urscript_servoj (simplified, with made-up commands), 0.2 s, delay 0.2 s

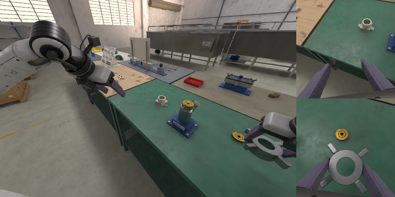R joints 70 58 -54 121 -115 106 74, 477 -305 145, 38 -16 -91, -38 -93 0, 82. L joints 91 71 -60 127 -101 94 54, 468 300 257, 59 0 -81, 0 -100 0, 81. Torso joints 351. Camera 154 28 488, 78 27 -57, 32 -95 0
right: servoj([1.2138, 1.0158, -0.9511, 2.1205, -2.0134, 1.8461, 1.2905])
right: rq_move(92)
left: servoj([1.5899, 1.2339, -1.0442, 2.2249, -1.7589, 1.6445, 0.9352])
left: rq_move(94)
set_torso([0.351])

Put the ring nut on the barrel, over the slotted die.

right: servoj([1.3354, 0.8553, -0.9804, 2.0235, -1.9525, 1.8213, 1.0668])
right: rq_move(112)
left: servoj([1.5893, 1.2377, -1.0428, 2.2267, -1.7570, 1.6422, 0.9341])
